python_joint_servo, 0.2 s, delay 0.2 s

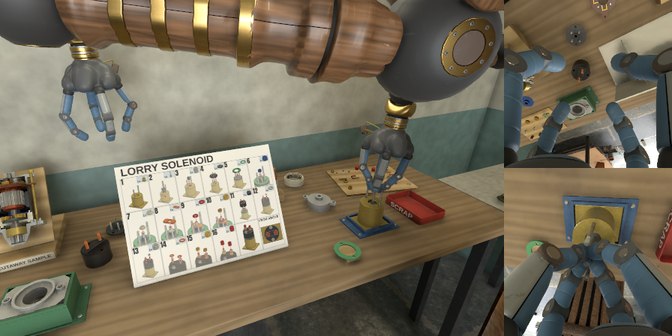R joints 38 85 -109 138 -109 72 56, 408 -29 140, -1 16 -99, -68 -72 -11, 2, tips 0 -9 179, 11 1 179, 0 12 180, -11 0 179. L joints 77 98 -91 78 -82 91 -70, 642 696 337, 0 0 -100, 33 -94 0, 83, tips 0 52 179, 51 0 179, 0 -51 179, -51 0 179. Torso joints 371. Base. Camera -191 553 569, 86 -28 -43, -32 -95 -3
right.servo_j([0.660, 1.482, -1.904, 2.407, -1.908, 1.253, 0.972])
right.gripper.move(0.002)
right.move_thumb(0.000, -0.009, 0.179)
right.move_index(0.011, 0.001, 0.179)
right.move_middle(0.000, 0.012, 0.180)
right.move_ring(-0.011, 0.000, 0.179)
left.servo_j([1.338, 1.717, -1.589, 1.361, -1.426, 1.580, -1.215])
left.gripper.move(0.083)
left.move_thumb(0.000, 0.052, 0.179)
left.move_index(0.051, 0.000, 0.179)
left.move_middle(0.000, -0.051, 0.179)
left.move_ring(-0.051, 0.000, 0.179)
torso.move(0.371)
base.move(0.000, 0.000, 0.000)

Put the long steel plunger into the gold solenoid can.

right.servo_j([0.661, 1.456, -1.947, 2.390, -1.957, 1.240, 0.969])
right.gripper.move(0.000)
right.move_thumb(0.000, 0.006, 0.170)
right.move_index(-0.011, 0.002, 0.166)
right.move_middle(0.000, -0.015, 0.163)
right.move_ring(0.012, 0.000, 0.164)
left.gripper.move(0.084)
left.move_index(0.052, 0.000, 0.179)
left.move_ring(-0.052, 0.000, 0.179)
